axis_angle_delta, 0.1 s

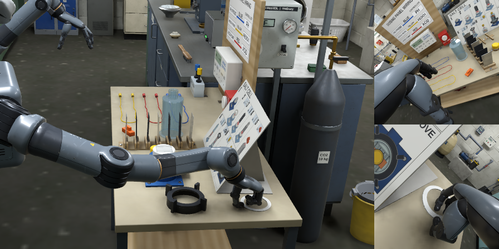R 783 -286 849, 0 -1 -100, 100 -1 0, 4, tips 17 31 107, 25 59 109, 6 44 75, -13 40 67. L 386 468 1194, 0 0 -100, -100 0 0, 96, tips 17 13 122, 29 -106 123, 6 -107 125, -18 -107 121. Camera 24 -1535 1744, 36 84 -39, 93 -37 6

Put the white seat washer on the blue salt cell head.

right position: 0.0 0.0 -0.1; rotation: -0.26 0.96 0.11 0.1; gripper: 0.0; thumb: 0.0 0.3 0.1; index: -0.1 -0.4 0.0; middle: 0.0 0.0 0.0; ring: 0.0 0.0 0.0
left position: 0.0 0.0 0.0; rotation: 0.20 0.25 -0.95 0.1
